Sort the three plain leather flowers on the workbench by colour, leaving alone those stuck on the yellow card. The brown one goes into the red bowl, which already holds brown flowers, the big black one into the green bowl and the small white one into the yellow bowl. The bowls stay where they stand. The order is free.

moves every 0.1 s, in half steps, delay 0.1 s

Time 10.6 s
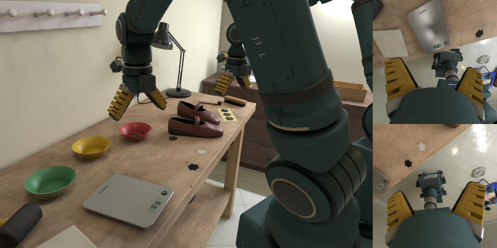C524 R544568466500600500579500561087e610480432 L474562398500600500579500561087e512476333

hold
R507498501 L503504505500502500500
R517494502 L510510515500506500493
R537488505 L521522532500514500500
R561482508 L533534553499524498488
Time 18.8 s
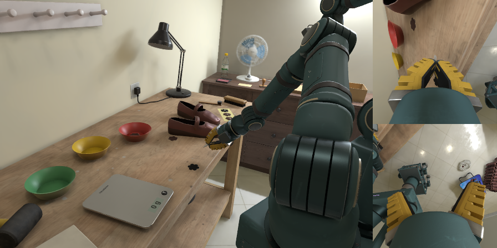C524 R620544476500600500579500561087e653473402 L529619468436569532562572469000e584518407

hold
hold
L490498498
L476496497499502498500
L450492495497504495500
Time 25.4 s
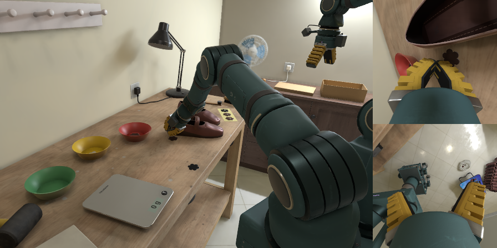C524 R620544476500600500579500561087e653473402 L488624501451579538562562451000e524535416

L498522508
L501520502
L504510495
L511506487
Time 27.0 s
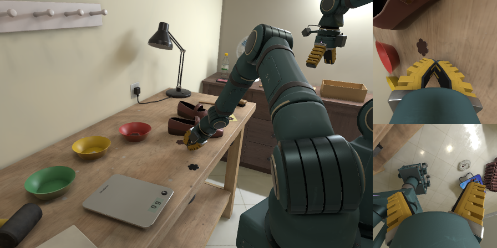C524 R620544476500600500579500561087e653473402 L509629481452579538562562451000e553522416

hold
hold
L499496503498500496500
L497488506495498491512
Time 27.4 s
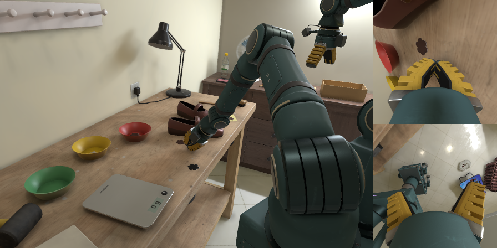C524 R620544476500600500579500561087e653473402 L509629481452579538562562451000e553522416

L492480511490494485500
L487472514486492478520
L483472518483492473500
L481476524481490469500
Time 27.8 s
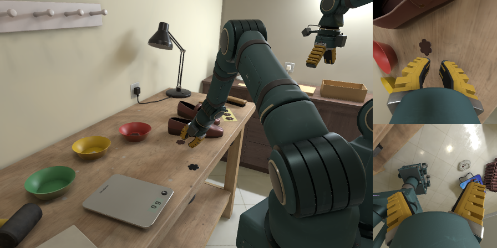C524 R620544476500600500579500561087e653473402 L508624483461587530571549450022e536519413

L479484525480490467500
L479490525480490467512
L479498525480490467500
L480500526480490467500
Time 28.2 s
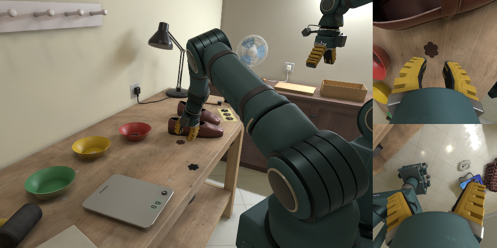C524 R620544476500600500579500561087e653473402 L503621488480597515583525450035e516526410

L481502524482492471500
L483502520484492474500
L488502515490494481500
L492502511494496489500
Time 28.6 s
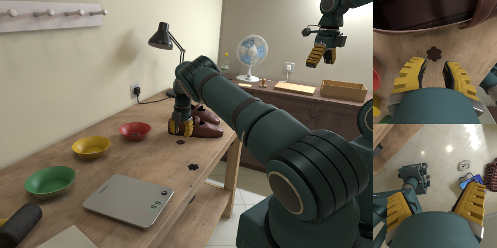C524 R620544476500600500579500561087e653473402 L500621493500600501589500455035e511543412

L496500505497498495500
hold
L500500500
hold
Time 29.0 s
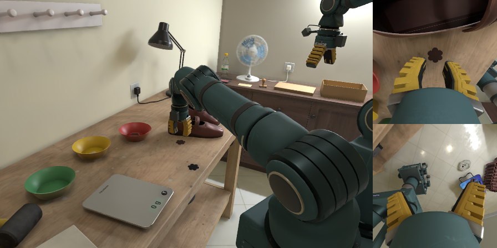C524 R620544476500600500579500561087e653473402 L499621494504600499590496456035e512550414

hold
L500510500
L500522500
L498538501
L499546503
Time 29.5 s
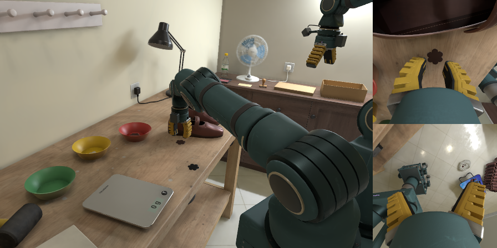C524 R620544476500600500579500561087e653473402 L499624494504600499589496456035e513551414

L499540503
L500524500
L506512494
L515506490
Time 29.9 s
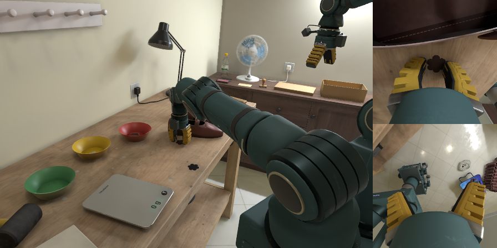C524 R620544476500600500579500561087e653473402 L499631494504600500590497456036e514557415

L528506481497500499500
L545506469
L560506459496500497500
L570506452
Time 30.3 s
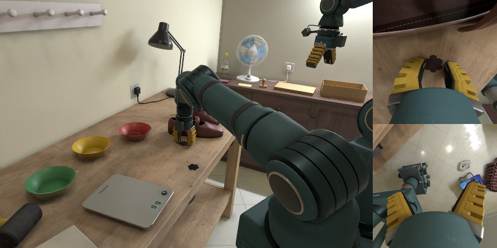C524 R620544476500600500579500561087e653473402 L505631490503600500590497456037e512550414

L578506447
L581508444495500496507
L580508442496500497500
L577508445
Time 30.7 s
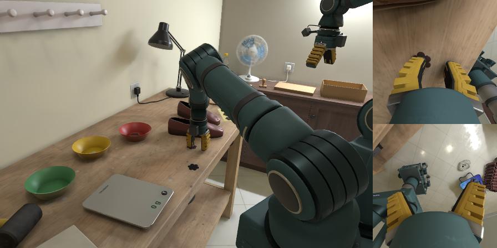C524 R620544476500600500579500561087e653473402 L520630480504600499589496455038e512536411

L565508452
L552508461e506480494
L537506471
L525506480
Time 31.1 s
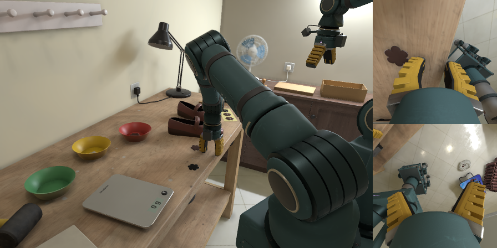C524 R620544477500600500579500561087e653473402 L531631472504600499589496455040e515528410

L516506487
hold
hold
L504496498
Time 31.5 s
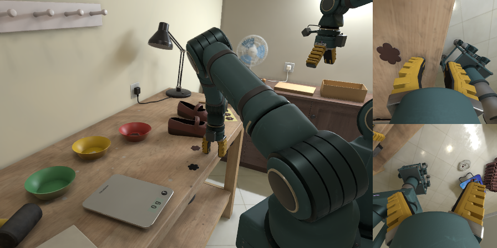C524 R620544476500600500579500561087e653473402 L533631470503600498589496455039e516526409

L500486500
L481472512
L464464521
L447474533
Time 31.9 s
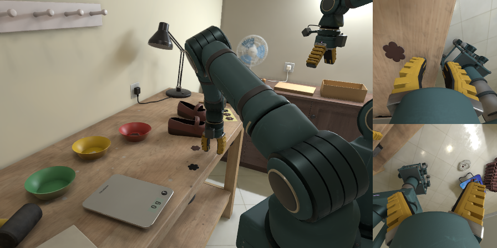C524 R620544476500600500579500561087e653473402 L531627471505600498589495456035e515525409

L438488542
L438498542
L444498539
L459498526
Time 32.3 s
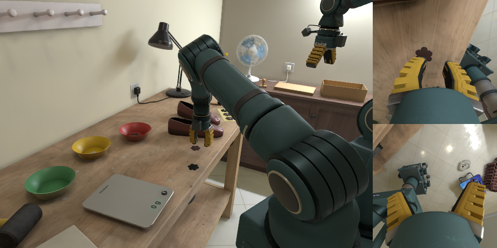C524 R620544477500600500579500561087e653473402 L519624480505600497589494456035e511530409

L476498515
L489500508
hold
hold
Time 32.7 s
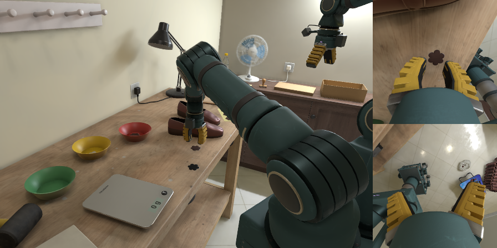C524 R620544476500600500579500561087e653473402 L514624483505600498589495455035e510535410

L500498500
hold
hold
L500508500
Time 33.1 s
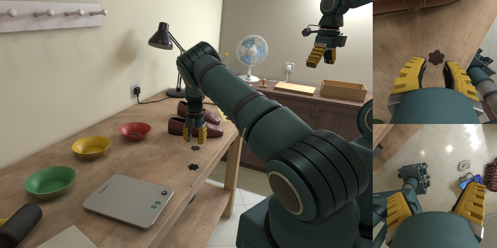C524 R620544476500600500579500561087e653473402 L514624483505600498589495455035e510535410

L500516500
L500526500
L501528502
L501528502
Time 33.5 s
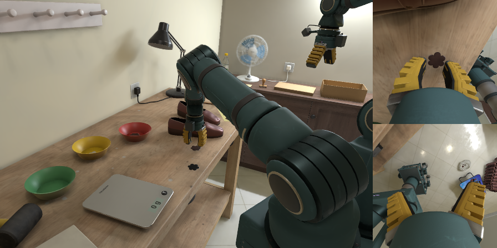C524 R620544476500600500579500561087e653473402 L514628483505600498589495456035e510536410

L500522500
L504512498
L512506493
L525506487
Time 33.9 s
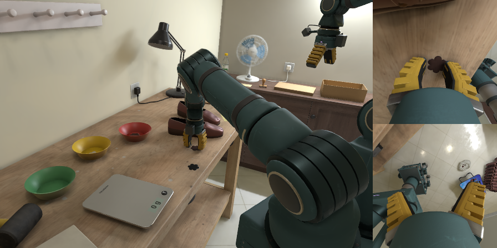C524 R620544476500600500579500561087e653473402 L514631483504600498589496456036e511539411

L537506480
L550506474
L558506472
L558508472
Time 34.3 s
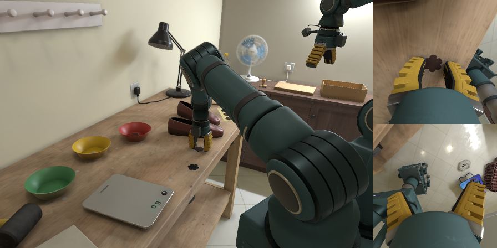C524 R620544476500600500579500561087e653473402 L521631479504600499590496456037e512535411

L556508473
L553508472
L546508476
L534508482
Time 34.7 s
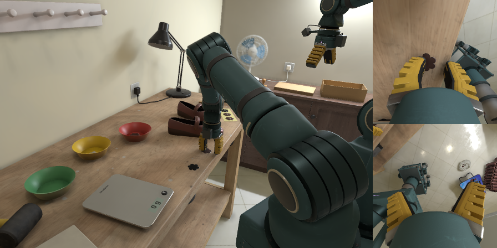C524 R620544476500600500579500561087e653473402 L531630474503600499589497455038e516529411

L523510488
L516508492
hold
hold
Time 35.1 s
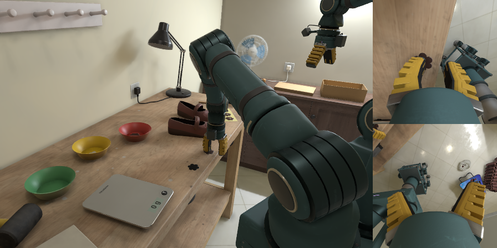C524 R620544476500600500579500561087e653473402 L534630473503600499590497456038e518527411

hold
hold
L504502498
L500496500
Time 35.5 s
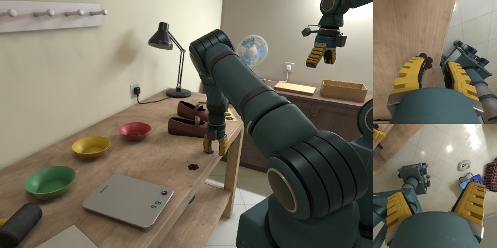C524 R620544476500600500579500561087e653473402 L534630473503600499590496456038e518527411

L495488503
L488482507
L476486510
L467496515
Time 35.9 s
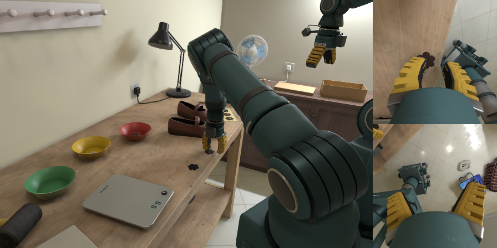C524 R620544476500600500579500561087e653473402 L533628474505600498589495455035e516527410

L470508516
L479514511
L491514505
L502514499
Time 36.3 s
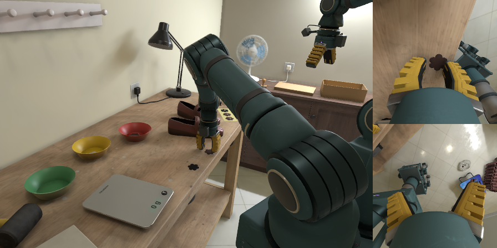C524 R620544477500600500579500561087e653473402 L527630476505600497589495455035e514530410

L509508495
L514504493
L521502489
L525502487
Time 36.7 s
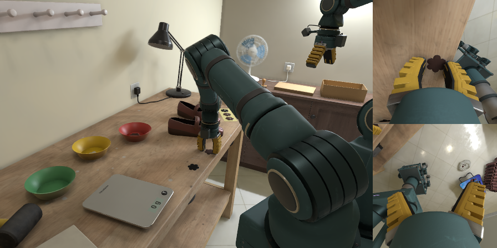C524 R620544476500600500579500561087e653473402 L529631475504600498589495456037e515530411

L527502488
L524502490
L518502491
L514502493
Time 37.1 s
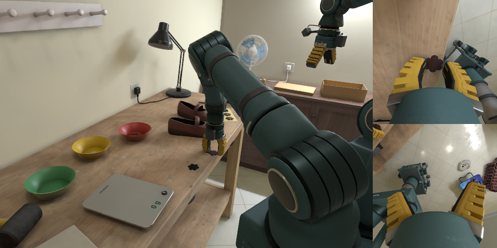C524 R620544476500600500579500561087e653473402 L534631473504600498589495456036e517528411

hold
hold
hold
L504504498
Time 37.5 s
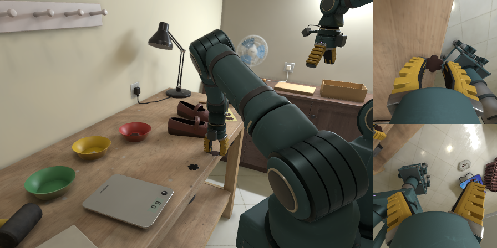C524 R620544476500600500579500561087e653473402 L535631472504600498589495456036e518527411

L505502497
L504500498502500504500
L500496500505500509500
L506494499509500518500e533474503
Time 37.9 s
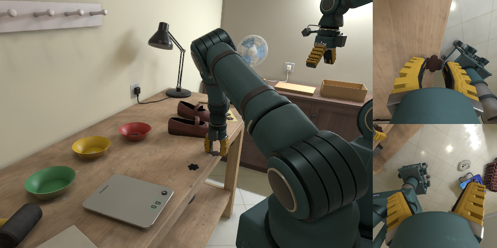C524 R620544476500600500579500561087e653473402 L535631472502600499590497455035e518527411

L514494493512500527500
L519498490515500533500
L520498491518500534500
L514502493517500532500
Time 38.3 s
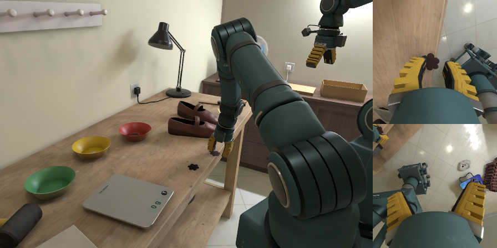C524 R620544476500600500579500561087e653473402 L538630471483598508588519456035e530520412

L509504495515500533500
L504506498515500533500
L501506502516500535500
L498506501517500532500
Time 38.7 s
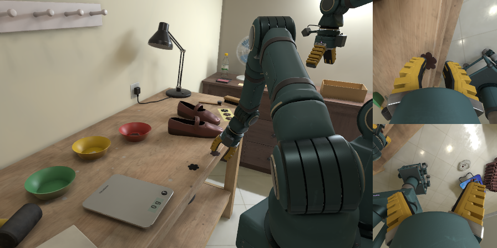C524 R620544476500600500579500561087e653473402 L540631470461590519581543460035e553517413

L498506501517500532500
L496506500515500533500
L496506502515500533490
L496506502518500534500e595556486
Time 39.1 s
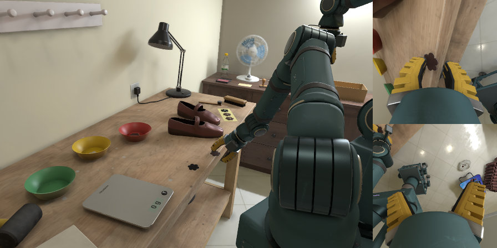C524 R620544476500600500579500561087e653473402 L539632470442576529568565466035e576522412

L496504502516500530500
L496502502510500519500
L499502503504500507489
hold
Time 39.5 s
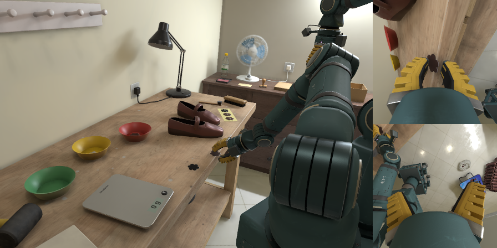C524 R620544476500600500579500561087e653473402 L538633471430562536555579473024e592533410

L499502498500500500478
hold
L502500499
hold
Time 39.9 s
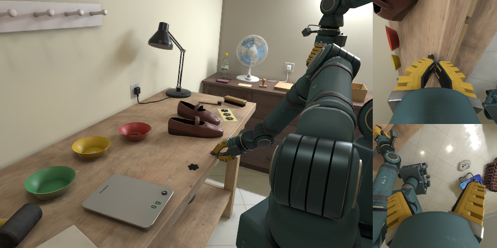C524 R620544476500600500579500561087e653473402 L538632471429561536555579473002e592533410

L498502501
L495492503
L488476507498500496500
L476456510495500491500
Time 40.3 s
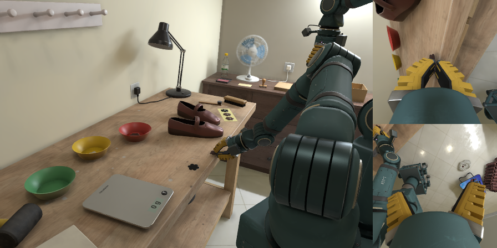C524 R620544476500600500579500561087e653473402 L538631471429561536555579473000e592532410

L466442513493500488500
L467446511493500488500
L477462508494500489500
L488482504
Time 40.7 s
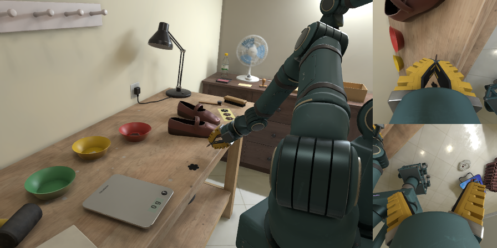C524 R620544476500600500579500561087e653473402 L532620473434568533561573470000e582520409

L496494502499500498500
hold
hold
L488498504499502498500
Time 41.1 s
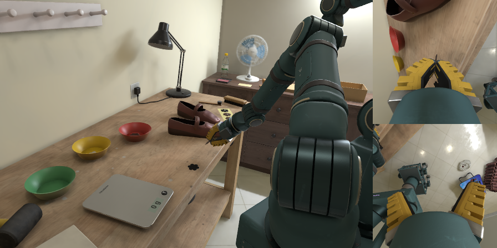C524 R620544476500600500579500561087e653473402 L531619473436569532562572469000e578517409

L474494507498506496500
L447486512495512496500
L427482516495516496500
L405478521494520494500
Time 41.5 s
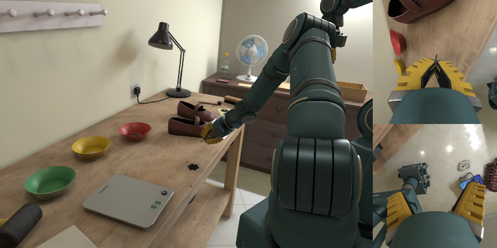C524 R620544476500600500579500561087e653473402 L523617475439571534561570464000e573516410

L399478522494522492500
L392480523493524490500
L393484525493524490500
L391486526493526490500
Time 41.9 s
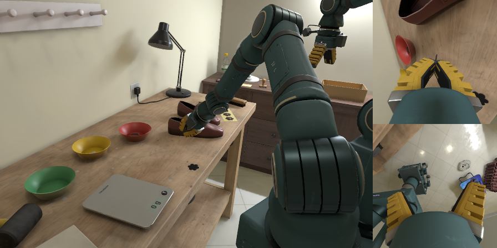C524 R620544476500600500579500561087e653473402 L502613480450577540559564450000e554512411

L391488526494526492500
L391488524494524492500
L391490526494524492500
L392494528494524492500
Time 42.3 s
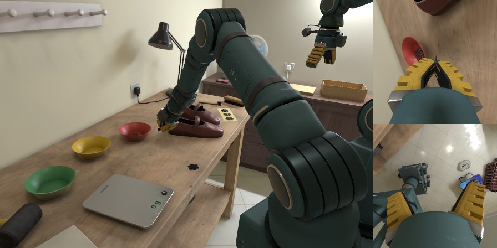C524 R620544476500600500579500561087e653473402 L479610485461582543552558437000e520513405

L402502529494522492500
L415514531494518494500
L431528536496514497500
L450540538499508498500
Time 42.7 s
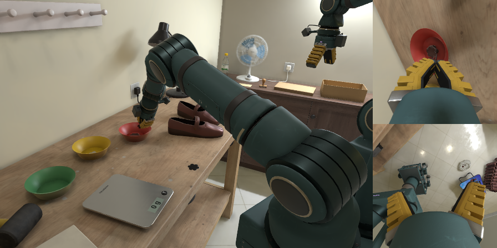C524 R620544476500600500579500561087e653473402 L459611491472585544546552428000e495529397

L468546537499504498500
L482540530
L491528521501502502510
L497514511501500502509
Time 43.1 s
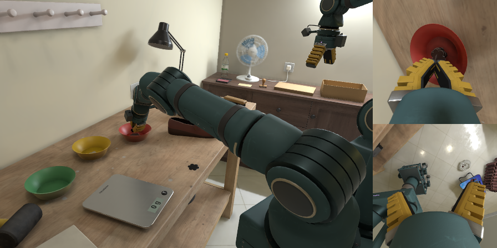C524 R620544477500600500579500561087e653473402 L452620498474586544544551426000e493549401

hold
L503500501500500500500
hold
hold
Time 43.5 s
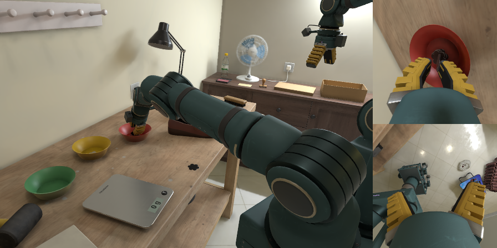C524 R620544476500600500579500561087e653473402 L452621499474586544544552426017e494552403

hold
hold
L503492496
L508480489
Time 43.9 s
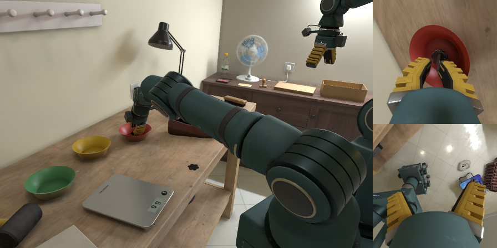C524 R620544476500600500579500561087e653473402 L452621499474586544544552426017e494552403

L515460476
L526448464497500499500
L540446452493498495500
L555456441489496492500
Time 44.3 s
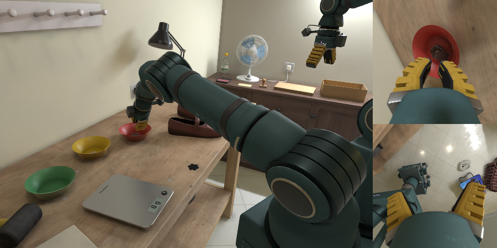C524 R620544476500600500579500561087e653473402 L456612493474586543544551426017e492539399

L571474438485494488500
L581490435478492484507
L585502435475492482500
L585506435475492482500
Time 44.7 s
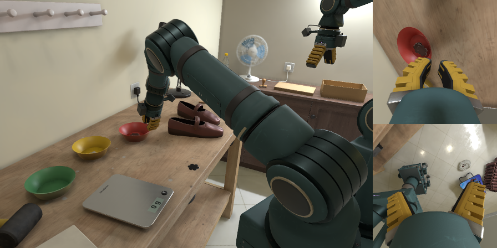C524 R620544476500600500579500561087e653473402 L471607480480593532552538423017e494522392

L586508436475492482500
L586508436475492482509
L588508435475492482500e505478488
L584508437475492482497
